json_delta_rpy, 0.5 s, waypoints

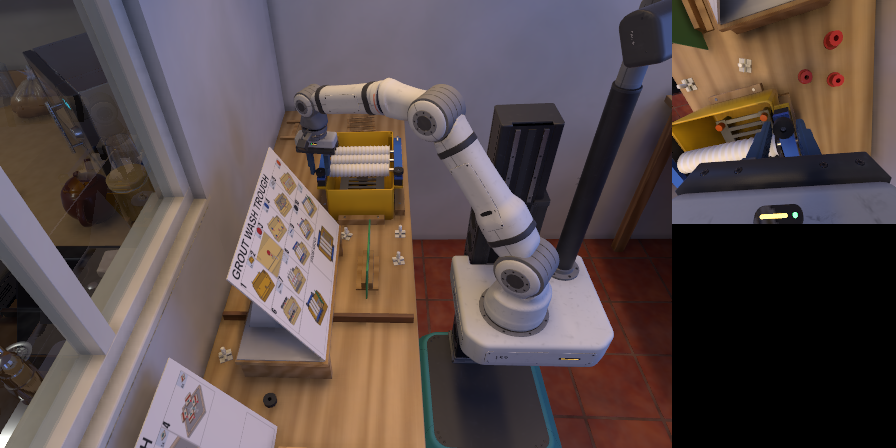R -300 -503 167, -1 1 -100, -17 -99 -1, 34. Base. Camera 802 -318 964, -73 -10 -67, -7 99 -8

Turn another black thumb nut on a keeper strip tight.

{"arm": {"position": {"x": 1.1, "y": -0.1, "z": -0.2}, "rotation": {"roll": 0.3, "pitch": -0.7, "yaw": 59.8}}}
